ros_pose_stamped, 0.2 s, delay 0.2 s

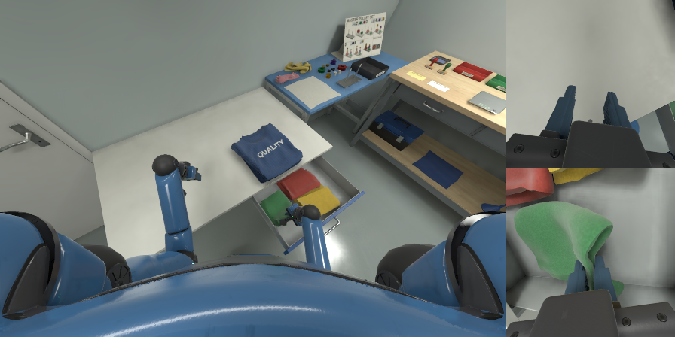R 371 -186 759, 27 18 -95, -79 -52 -33, 13. L 481 270 961, 33 -7 -94, -2 -100 7, 40. Base. Head 0 57. Camera 100 0 1632, 54 0 -84, 0 -100 0
right_pose: {position: {x: 0.3713, y: -0.1863, z: 0.7589}, orientation: {x: -0.869, y: 0.467, z: -0.078, w: 0.146}}
right_gripper: {position: 0.0125}
left_pose: {position: {x: 0.4814, y: 0.2701, z: 0.9614}, orientation: {x: 0.985, y: -0.006, z: 0.170, w: 0.036}}
left_gripper: {position: 0.0397}
base: {forward: 0.0000, left: 0.0000, turn_left: 0.000}
head: {pan: 0.000, tilt: 1.000}

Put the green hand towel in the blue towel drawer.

right_pose: {position: {x: 0.3575, y: -0.1953, z: 0.7298}, orientation: {x: -0.871, y: 0.469, z: -0.069, w: 0.128}}
right_gripper: {position: 0.0068}
base: {forward: 0.0000, left: 0.0002, turn_left: -0.001}
head: {pan: 0.003, tilt: 1.000}
